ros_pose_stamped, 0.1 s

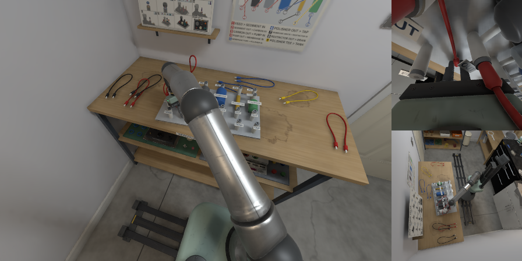R 493 401 832, -21 -31 -92, 81 -58 1, 14. Base. Camera 1 172 1423, 56 19 -80, 32 -95 0
pose: {position: {x: 0.4931, y: 0.4013, z: 0.8316}, orientation: {x: 0.873, y: 0.448, z: -0.170, w: 0.093}}
gripper: {position: 0.0137}
base: {forward: 0.0000, left: 0.0000, turn_left: 0.000}

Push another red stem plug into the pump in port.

pose: {position: {x: 0.4947, y: 0.4036, z: 0.8314}, orientation: {x: 0.869, y: 0.452, z: -0.176, w: 0.095}}
gripper: {position: 0.0000}
base: {forward: 0.0000, left: -0.0001, turn_left: 0.000}
